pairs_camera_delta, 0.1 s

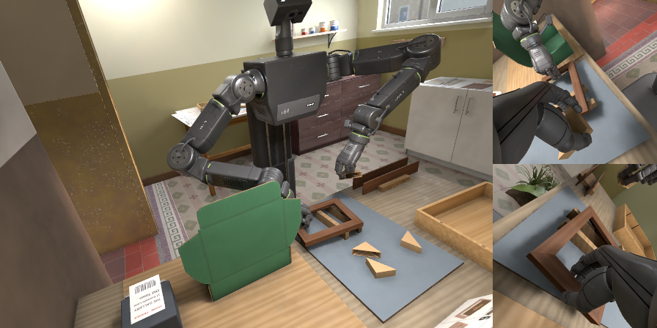R 169 206 846, 6 96 28, 95 -14 27, 18, tips 13 24 104, 19 55 105, 4 55 105, -9 36 47, -18 35 43. L 352 28 911, 27 76 59, 81 -51 28, 30, tips 13 -15 105, 20 -59 105, 5 -58 105, -8 -34 51, -18 -34 47. Base. Camera 1442, -13 -89 -43

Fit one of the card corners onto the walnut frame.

R: position x=+21 y=-5 z=+2 rotation rx=-0.1 ry=-2.1 rz=-1.5 grip=-15 thumb thumb_x=+2 thumb_y=+25 thumb_z=-10 index index_x=-2 index_y=-14 index_z=-5 middle middle_x=+0 middle_y=-12 middle_z=-5 ring ring_x=+0 ring_y=+0 ring_z=+0 little little_x=+1 little_y=-1 little_z=+1 | L: position x=-8 y=-11 z=+22 rotation rx=+7.4 ry=+10.5 rz=+3.5 grip=-15 thumb thumb_x=+1 thumb_y=-4 thumb_z=+0 index index_x=-1 index_y=+2 index_z=-1 middle middle_x=+0 middle_y=+1 middle_z=+0 ring ring_x=+0 ring_y=+0 ring_z=+0 little little_x=+0 little_y=+0 little_z=+0 | base forward=+0 left=+0 turn_left=+0.0
